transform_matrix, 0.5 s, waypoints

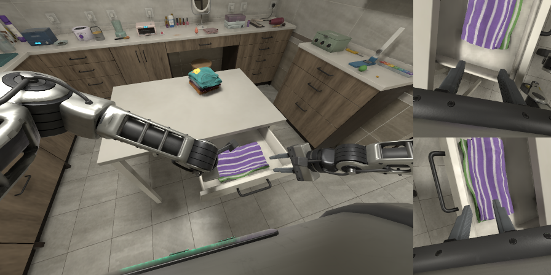R 296 -321 873, 44 40 -80, 86 8 51, 37. L 338 -76 889, 34 -19 -92, -94 -6 -34, 57. Base. Head -12 52. Camera 113 -16 1344, 60 -13 -79, -21 -98 0
right matrix: -0.266 0.857 0.442 0.296 0.912 0.076 0.402 -0.321 0.311 0.510 -0.802 0.873; gripper: 0.037
left matrix: -0.003 -0.939 0.344 0.338 -0.980 -0.065 -0.186 -0.076 0.197 -0.338 -0.920 0.889; gripper: 0.057
base: 0.000 0.000 0.000
head: -0.210 0.908

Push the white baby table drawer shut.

right matrix: -0.326 0.817 0.476 0.266 0.876 0.072 0.476 -0.305 0.355 0.572 -0.739 0.869; gripper: 0.034
left matrix: 0.001 -0.948 0.320 0.335 -0.983 -0.059 -0.171 -0.046 0.181 -0.314 -0.932 0.897; gripper: 0.063
head: -0.208 0.909
